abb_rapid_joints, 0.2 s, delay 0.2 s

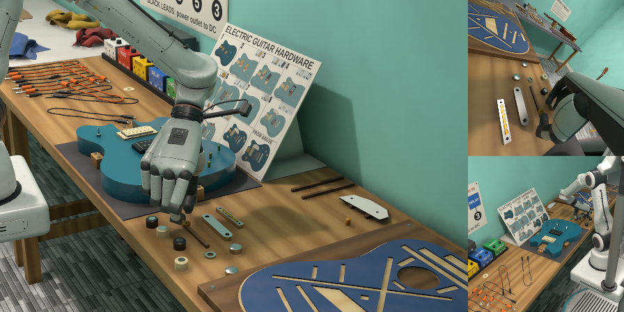R joints 26 15 114 -66 82 102, 403 -340 823, -4 -5 -100, -64 -77 7, 13, tips 24 42 155, 24 92 157, 9 61 106, -14 57 94, -30 56 85. Torso joints 381. Base. Camera -66 -1515 1520, 40 82 -41, 90 -43 2
MoveAbsJ [26.5,14.8,114.2,-66.3,81.6,102.5], vmax, fine, tool0;
g_MoveTo 12.9;
Set_thumb [24.4,42.4,154.6];
Set_index [24.4,91.8,156.7];
Set_middle [8.9,61.4,105.6];
Set_ring [-14.0,57.2,93.7];
Set_little [-29.9,55.8,84.8];
Set_torso [380.6];
Set_base [0.0,0.0,0.0];

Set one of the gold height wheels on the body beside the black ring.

MoveAbsJ [26.2,15.2,114.7,-67.0,81.1,104.0], vmax, fine, tool0;
g_MoveTo 1.9;
Set_thumb [24.8,47.4,153.1];
Set_index [25.9,84.4,154.7];
Set_middle [8.9,61.5,104.3];
Set_ring [-14.0,57.2,92.7];
Set_little [-29.7,55.8,83.8];
Set_base [0.2,0.0,0.0];
